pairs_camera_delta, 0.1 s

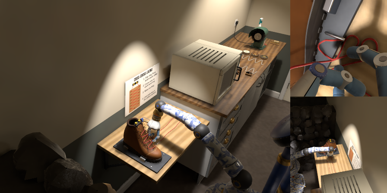R 28 295 1758, -30 93 22, 60 0 80, 33, tips 0 28 102, 20 12 146, -19 12 146. Base. Camera 2038, 5 -84 -54

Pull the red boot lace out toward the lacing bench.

position x=+11 y=-3 z=-10 rotation rx=-0.9 ry=-3.0 rz=+0.8 thumb thumb_x=+0 thumb_y=+0 thumb_z=+0 index index_x=+0 index_y=+0 index_z=+0 middle middle_x=+0 middle_y=+0 middle_z=+0 | base forward=+0 left=+0 turn_left=+0.0
